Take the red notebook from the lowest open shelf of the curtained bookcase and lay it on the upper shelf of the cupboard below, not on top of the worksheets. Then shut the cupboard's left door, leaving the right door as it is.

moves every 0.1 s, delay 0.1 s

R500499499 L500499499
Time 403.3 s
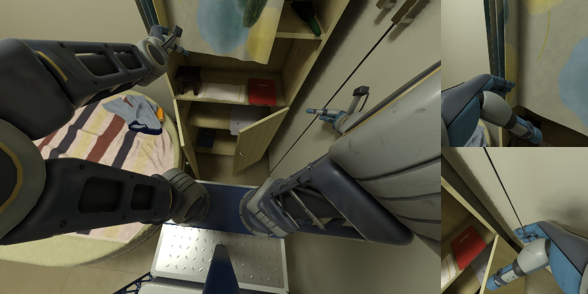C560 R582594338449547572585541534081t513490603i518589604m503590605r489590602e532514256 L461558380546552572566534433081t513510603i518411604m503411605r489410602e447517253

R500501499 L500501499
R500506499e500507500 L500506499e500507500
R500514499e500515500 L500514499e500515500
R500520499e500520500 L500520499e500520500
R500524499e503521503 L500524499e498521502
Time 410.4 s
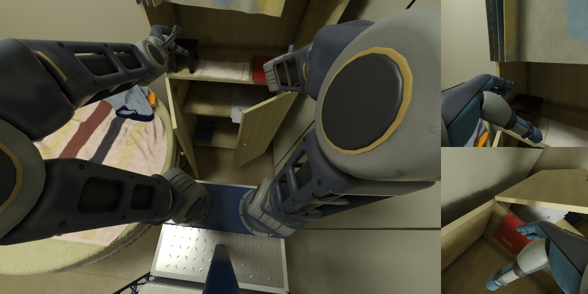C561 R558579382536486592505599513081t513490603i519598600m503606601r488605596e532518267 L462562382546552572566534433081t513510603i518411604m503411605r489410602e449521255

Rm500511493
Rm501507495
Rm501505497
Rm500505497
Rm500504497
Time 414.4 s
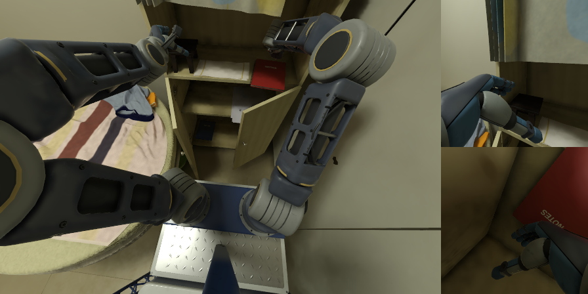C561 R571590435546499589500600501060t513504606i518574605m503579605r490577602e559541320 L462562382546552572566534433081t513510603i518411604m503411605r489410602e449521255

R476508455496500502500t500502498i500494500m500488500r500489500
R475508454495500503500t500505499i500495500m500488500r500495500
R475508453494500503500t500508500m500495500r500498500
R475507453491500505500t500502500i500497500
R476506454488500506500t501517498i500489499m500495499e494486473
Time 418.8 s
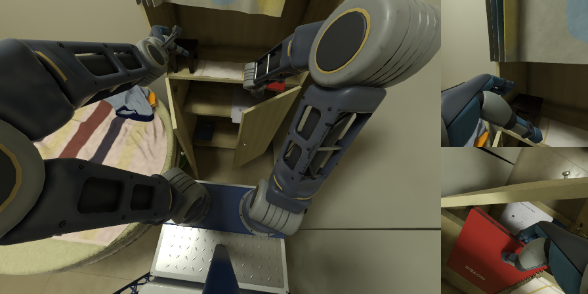C561 R549612396546517587492599485007t513529604i517548605m504549605r490549602e546526301 L462562382546552572566534433081t513510603i518411604m503411605r489410602e448521255

R500496499501500500500
R499491498504500499500
R498484498507500497500
R497479497509500495500
R495476494510500494500
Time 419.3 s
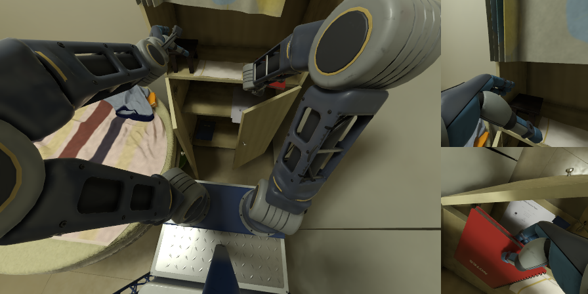C561 R548608395546510588495600491007t513529604i517548605m505548605r490548602e545525299 L462562382546552572566534433081t513510603i518411604m503411605r489410602e449521255

R493475491511500495500
R494479491509500496500
R495485494506500497500
R497492497504500498500
hold
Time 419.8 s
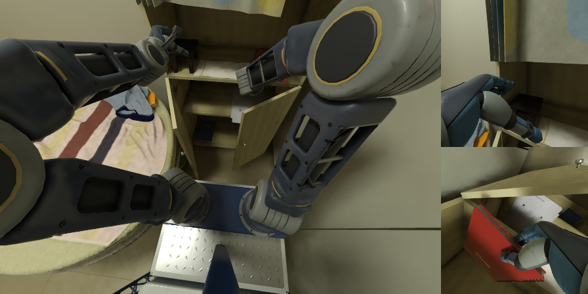C561 R546598392546494588503600505006t514528604i517548605m505547604r490546601e540522292 L462562382546552572566534433081t513510603i518411604m503411605r489410602e449521255

hold
hold
R494498494501499499500
R487498488501498498500
R476497480501497498500
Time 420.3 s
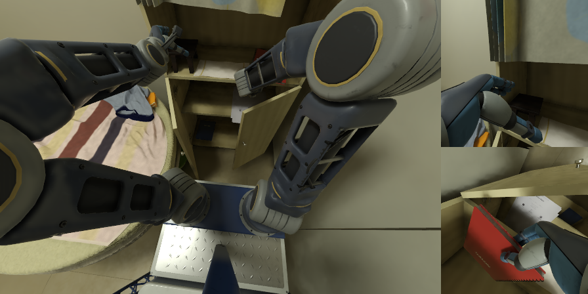C561 R544598390545493589504600506007t514528604i517548605m505547604r490546601e540522291 L462562382546552572566534433081t513510603i518411604m503411605r489410602e448521255

R466498473500496497500
R460497468500495496500
R458497466500494496500t504541474m500490495r500498500
R457497465501494497500
R457498465501494497500
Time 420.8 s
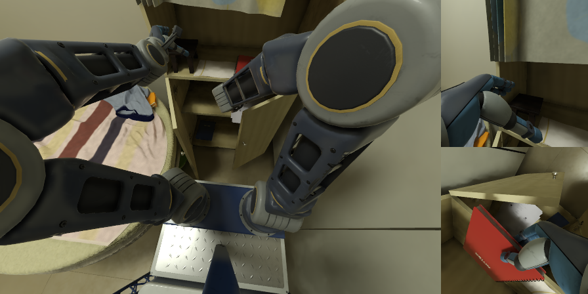C561 R524597375537491593509599506007t514528604i517548605m505547604r490546601e534519283 L462562382546552572566534433081t513510603i518411604m503411605r489410602e449521255

R457498466501494496500
R458501466500494496500
R459511469500495497500t503541474m499489495r500497499
R463523473501496497500
R471536481501497498500e486518558
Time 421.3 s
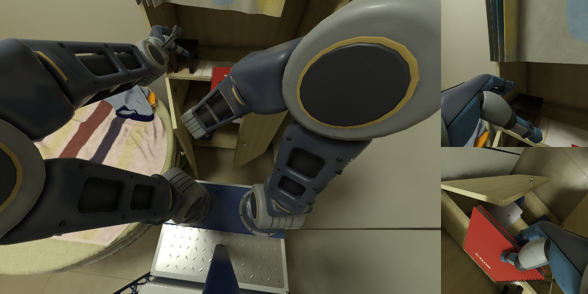C561 R503599359527490596513599506007t514528604i517548605m505547604r490546602e529519281 L462562382546552572566534433081t513510603i518411604m503411605r489410602e449521255

R479545488501498499500e480527568
R487551494e473533567
R491553497501498500500e469540561
R494555498501497500500
R496554498501497500500
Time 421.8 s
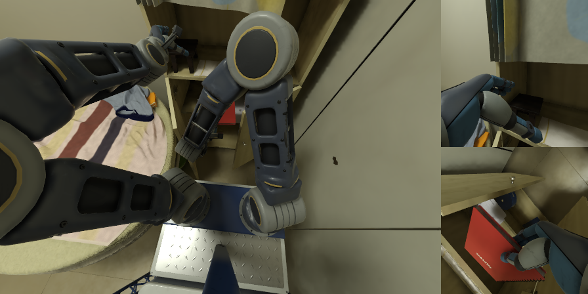C561 R492627353522489597515599507007t514528604i517548605m504547604r490546601e516534313 L462562382546552572566534433081t513510603i518411604m503411605r489410602e449521255

R498554498502496501500
R499554499502494501500
R499553504502493501500
R499549511502494501500
R497541523502495500500
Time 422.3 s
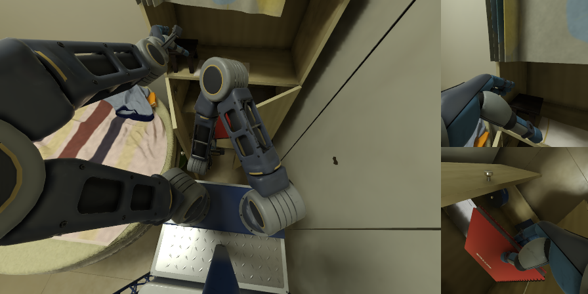C561 R490656354513488598513599511007t514528604i517548605m504547604r490546601e501562334 L462562382546552572566534433081t513510603i518411604m503411605r489410602e449521255

R494531535501496500500
R493519543501497500500
R492510547
R491504549501499500500
R491503549
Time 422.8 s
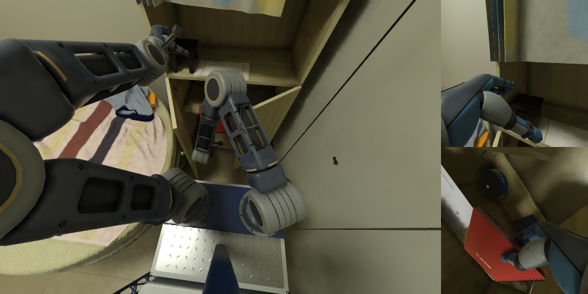C561 R486669375508486599512598513007t514528604i517548605m504547604r490546601e502575342 L462562382546552572566534433081t513510603i518411604m503411605r489410602e449521255

R491503548501499500500
R491503547
R491503545500499501500t502541474i499477488m500490495r501496499
R493505541499499503500
R496510528497499505500
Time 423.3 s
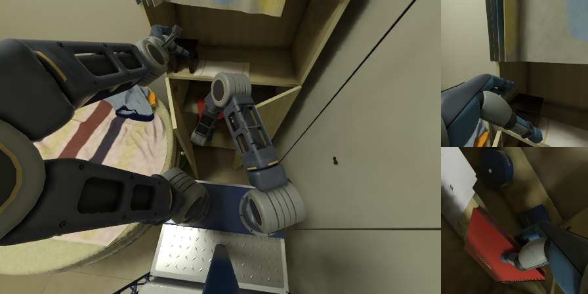C561 R482672399507487599511599513007t514528604i517548605m504547604r490546602e506579345 L462562382546552572566534433081t513510603i518411604m503411605r489410602e449521255

R498514513495499506500
R499513504495499506500
R499509501496499505500
R500504500498499503500
hold
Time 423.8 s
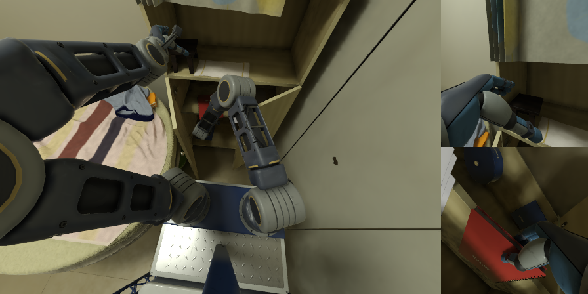C561 R481679407506496600502600504007t512528604i517547605m504547604r490547602e511583348 L462562382546552572566534433081t513510603i518411604m503411605r489410602e449521255

R501500499500500501500i498478489r500493497
hold
R500500499t502534482i499483492m500492496r500495498 L500499499t500495501i500505501m500506500r500506500
Rt500513496i499494498m500497499r501498499 L497500495501502501500t500489501i500512501m500512500r500512500
R500500499500500500500t500499500i500501500m500501500r501501500 L493503491502504503500i500513501m500512500r500512500
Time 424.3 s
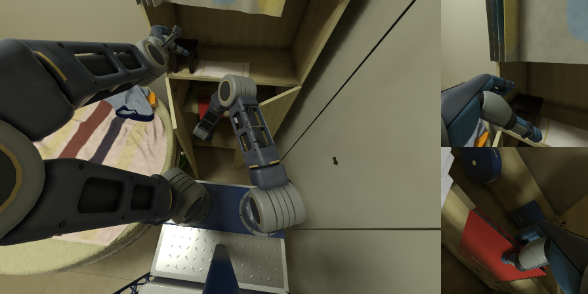C561 R481679407506496600500600504007t512527604i517547605m504547604r489547602e512584348 L462562382546552572566534433081t513508604i518414605m503413605r489413602e449521255

Rt500497500i501504500m500504500r501504500 L487506484502508506500t500487500i500511500m500512500r500512500
Rt500496499i500506500m500506500r500506500 L482508479503511508500t500488500i500511500m500512500r500512500
Rt500489499i500516500m500514500r500512500 L479510475504513508500t500488500i500511500m500512500r500512500
Rt501489499i500512501m500511501 L478512473504514509500t500487500i500511500m500512500r500512500
Rt501494500r500509500 L477512472504515510500t500489500i500512500m500512500r500512500
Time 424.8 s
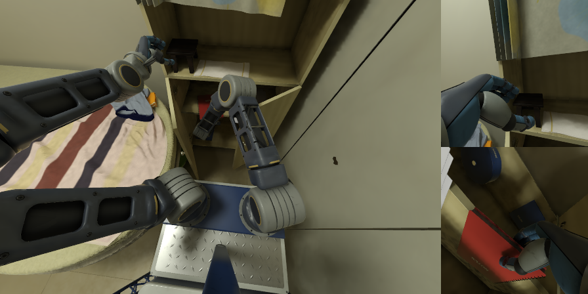C561 R481679407506497600500600503020t512522604i517553605m504554604r490553602e512584348 L455566373551554567550544426048t513491605i518431606m503431605r490431602e428531246

R500498499i500502500 L477512472504515510500t500490500i500506500m500511500r500510500
R499498494498500500500t500502501m500501500 L477512473504514510500t500495500i500506500m500505500r500505500
R498498487494499500500 L477512473504514510500t500497500i500504500m500503500r500503500
R496497477490499501500t500501500 L478513474503515510500t500501500i500502500
R495495470488499501500 L480514476504515510500t501493498i500505498m500504499
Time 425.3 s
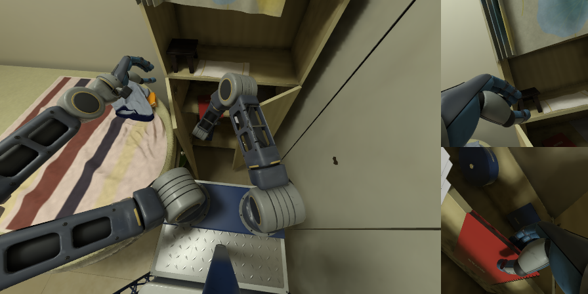C561 R480679403505503600500600497033t513516605i518562605m504562605r490562602e512582348 L441574357558560555517557420023t513479605i518444606m503444605r490443602e401562233

R495492472486498500500 L483517478504514509500t500497500i500501500m500501500r500501500
R496488478485498500500 L486519481504514509500t500493498i500505499m500502499e484551499
R497483490485498501500 L489521484504515510500t501489497i500507499m500503499e490536501
R497481502487498501500 L492523486504515510500t500501500i500499500m500499500e495522501
R495487514493499501500 L495525489504515510500e497511503
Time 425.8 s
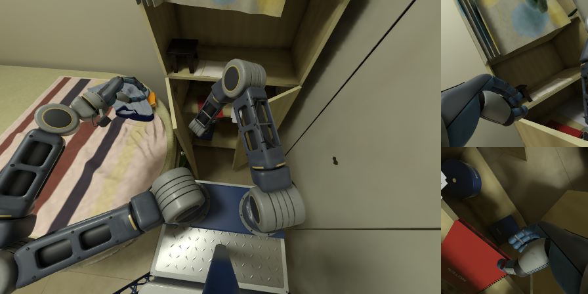C561 R478674392502529596500596471033t513516604i518562605m503562605r490562602e515569343 L433585347560567544484563424009t513470602i518450604m503447604r490444602e389592231

R494495522 L497527492504514510500t499507502e498503504
R494499525 L500530495504514510500e497500507
R493499525500500500500 L503532498504515510500e494501512
R493499526 L505534500504515510500e493499515
R494498526 L506535501504514511500e494495516
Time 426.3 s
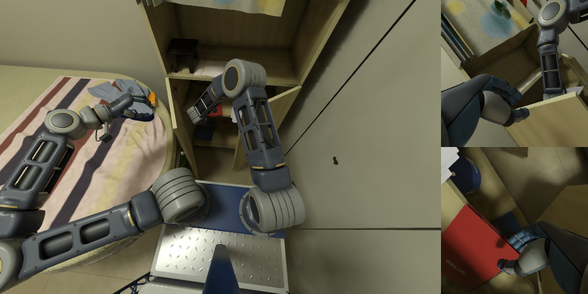C561 R474672404501533594499594467033t513516604i518562605m503562605r490562602e515569343 L433602344558575533454563438019t513476604i518445605m503445605r490444602e387596234

R495499522 L507536501504514511500e494493518
R496499516 L507535502504514510500e494491520
R500497502 L506533502504513509500e495488521
R505495487500502500500 L506530501503512508500e496486520
R511491472500503500500 L505522500503509507500e497490515
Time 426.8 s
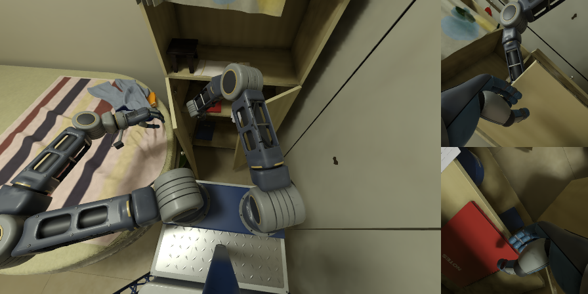C561 R472672411502533595499595467033t513516604i518562605m504562605r490562602e514573345 L436622345551583525429556457019t513476604i518445605m503445605r490444602e384592244

R515488461500504500500 L503514500502506505500e498494510
R519481456500505500500 L501507500e500494506
R521473458501505500500 Le500497503
R522463469501504499500 L500498499500500500500
R522455480501504499500
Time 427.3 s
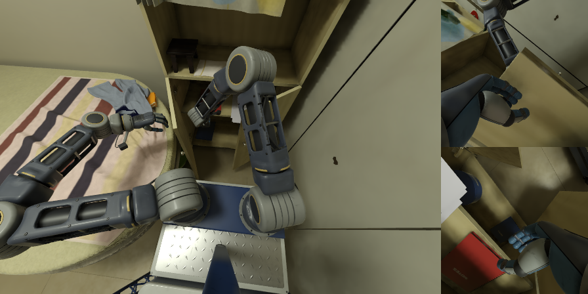C561 R482662391509532594497595468033t513516604i518562605m504562605r490562602e518558338 L437627345548585523423553464019t513476604i518445605m503445605r490444602e383589249

R521451488501504500500
R520448492501503500500
R520447494501503500500 L501499500
R520448495502503500500
R520448495502503500500
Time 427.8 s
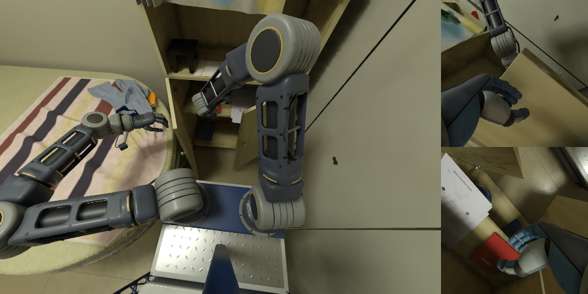C561 R493635386515530594495595470033t513516604i518562605m504562605r490562602e526537320 L437628345548585522423553464019t513476604i518445605m503445605r490444602e383589249

R522448494501503499500
R525450494501503499500
R528452494501503500500 L500499499
R532455493501503500500
R535457492
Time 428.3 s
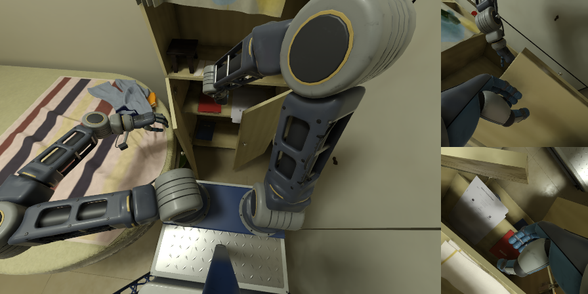C561 R505611383519528594494596473033t513516604i518562605m504562605r490562602e533523296 L437628345548585522423553464019t513476604i518445605m503445605r490444602e383589249

R536461491500502500500
R534466492
R526474494500501500500
R517483496
R508491498
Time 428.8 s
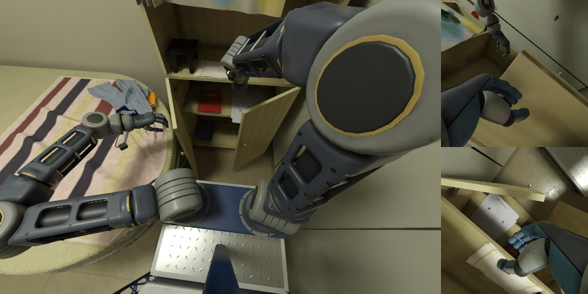C561 R523591379522528594493596473033t513516604i518562605m504562605r490562602e533518275 L437628345548585522423553464019t513476604i518445605m503445605r490444602e383589249

R503497499
R501499499
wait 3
L500499499
hold
hold
L508498501e501491503
L516498503e502484508
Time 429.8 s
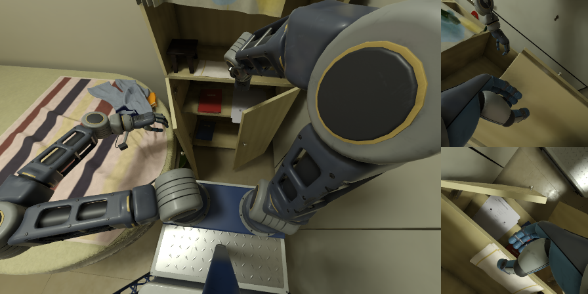C561 R524590379522528593493596473033t513516604i518562605m504562605r490562602e533518273 L437628345548585522423553464019t513476604i518445605m503445605r490444602e383589249

L523499505500499500500e503478512
L529500507500497500500e503480514
L538500511500494500500e501485517
L544500514500492500500
L544499517500491500500
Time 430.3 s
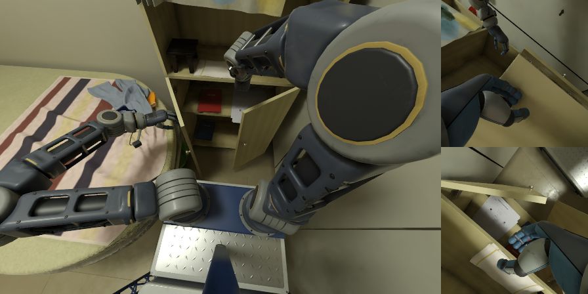C561 R524590379522528593493596473033t513516604i518562605m504562605r490562602e533518273 L450627349547585524425553460019t513476604i518445605m503446605r490444602e384580256

L543499520501490500500
L541499524501490500500
L539499528500490500500
L536499531500490500500
L534499533501490500500
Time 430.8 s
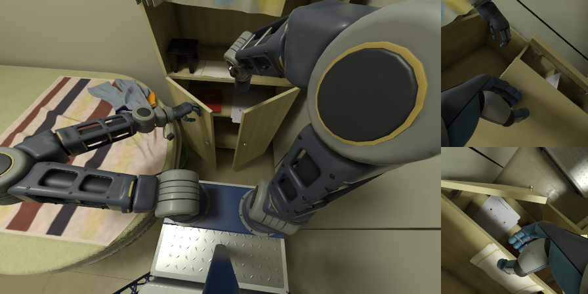C561 R524590379522528593493596473033t513516604i518562605m504562605r490562602e533518273 L473627362542585532433553448019t513476604i518445605m503445605r490444602e385575277

L530498536501490500500
L527498537500490500500
L521499534500491500500
L516499530501492500500
L512499526501494500500
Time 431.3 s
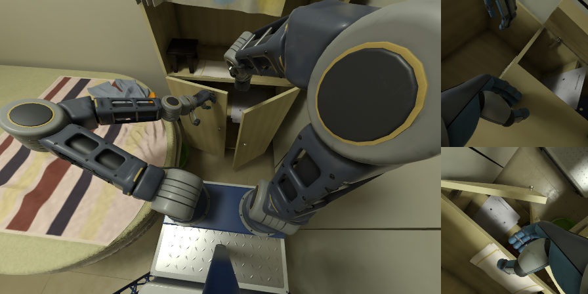C561 R524590379522528593493596473033t513516604i518562605m504562605r490562602e533518272 L488627381536585539444553436019t513476604i518445605m503445605r490445602e393570305

L510499523500495500500
L507499518500496501500
L505498513501497501500
L504499511501497500500
L503499509
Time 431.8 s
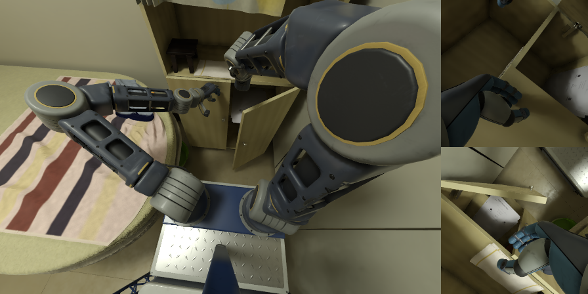C561 R524590379522528593493596473033t513516604i518562605m504562605r490562602e533518272 L493627392531585542449553432019t513476604i518445605m503445605r490445602e401568316

L501499505500499500500
hold
Lr499495501
Lr499494501
Rt500494500i500507500m500506500r500506500 L499499500t500507500i500493500m500493500r499487501
Rt500482500i500519500m500518500r500518500 L497497496t500518500i500482500m500482500r498472500
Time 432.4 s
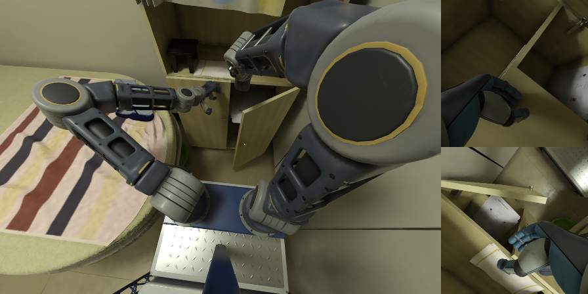C561 R524590379522528593493596473033t513516604i518562605m504562605r490562602e533518273 L494627395531585544450553431019t513476604i518445605m503445605r490449601e402568318

Rt500474499i500524500m500525501r500524501 L494493490t500529500i500471500m500472500r498457498
Rm500522500r500522499 L489487481t500528499i500474500m500475501r498452494
Ri500510498 L485482474m500481500r499463493
Ri500504499 L482479469t500509498i500492498r498473490
L482479466i500497499r500495498
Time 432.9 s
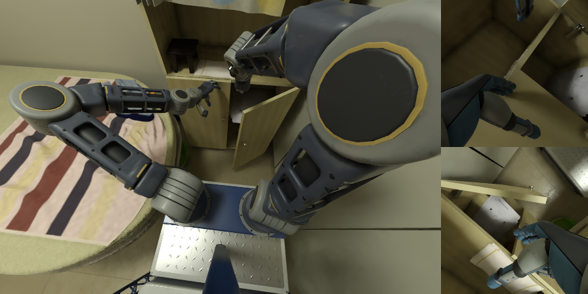C561 R524590379522528593493596473081t512491604i518587605m503588606r490589602e533518272 L489623387531585544451553431081t512508604i518414605m503415606r489402599e399564309

L483480466r500510505
L484482469r501514507
L488486476r501513505
L492491484
L497495492
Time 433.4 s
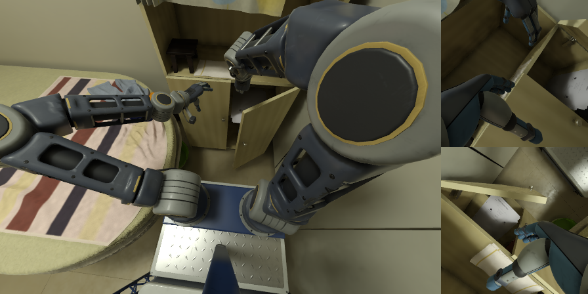C561 R524590379522528593493596473081t512490603i518589604m503590605r490590602e533518273 L481613372531585543451553431081t512511603i518411604m503411606r489406601e396555285

L499498497r500501501
hold
hold
hold
hold
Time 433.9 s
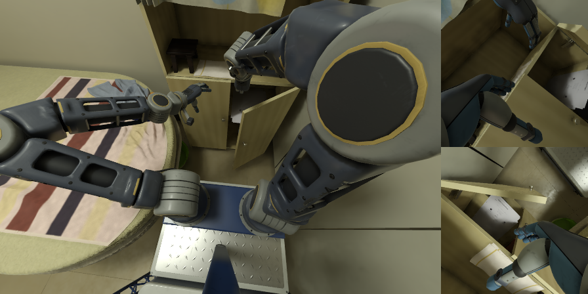C561 R524590379522528593493596473081t512490603i518589604m503590605r490590602e533518273 L480612370531585543450553431081t512510603i518411604m503411606r490410602e396555281

hold
hold
hold
hold
hold
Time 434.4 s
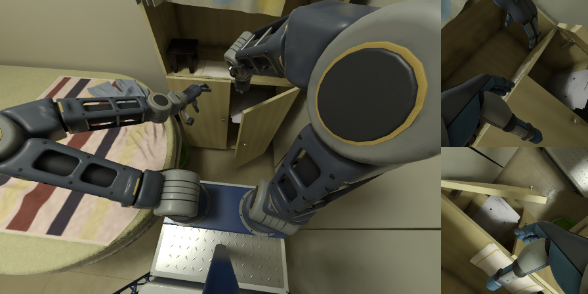C561 R524590379522528593493596473081t512490603i518589604m503590605r490590602e533518273 L480612370531585543450553431081t512510603i518411604m503411606r490410602e396555282

done
